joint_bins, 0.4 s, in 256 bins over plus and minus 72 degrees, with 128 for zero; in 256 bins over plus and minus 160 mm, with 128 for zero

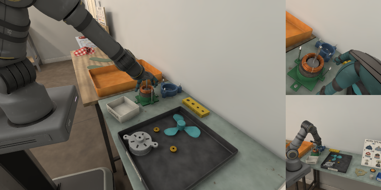R joints 34 30 39 120 76 5 -86, 501 97 121, -3 28 -96, 97 22 3, 81, tips 12 -9 104, 18 85 106, 3 87 105. Torso joints 579. Camera 361 -480 467, 18 82 -55, 97 -23 -3

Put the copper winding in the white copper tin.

126 156 147 120 101 92 163 255 128 128 128 128 128 128 128 128 128 128
